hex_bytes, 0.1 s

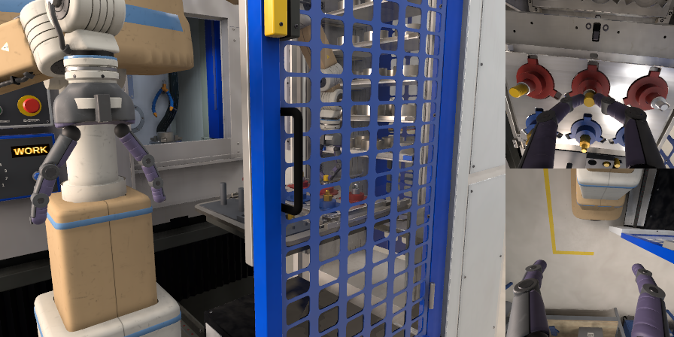R -192 120 471, 0 100 0, 81 0 59, 126, tips 0 -74 146, 0 74 147. L 228 232 1171, -4 100 4, 69 5 -72, 10, tips 0 13 145, 0 -14 146. Base. Camera 304, 0 17 99, 100 2 0

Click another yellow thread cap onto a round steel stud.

8007FB80080080080000080080080080080080080080181B800800800FF7800800800800800800800800800
